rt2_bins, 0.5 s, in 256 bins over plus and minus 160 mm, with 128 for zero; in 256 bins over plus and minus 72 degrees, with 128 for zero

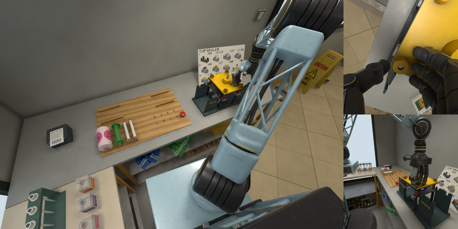R 572 -528 223, -1 0 -100, 88 48 -1, 38, tips 0 -32 176, 30 29 178, 0 29 178, -30 28 178. Base. Head -19 53. Camera 10 179 889, 57 -20 -80, -33 -94 0

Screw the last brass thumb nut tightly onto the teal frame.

0 135 123 127 128 128 173 192 128 128 128 128 128 128 128 128 128 128 128 128 128 128 128 128 128
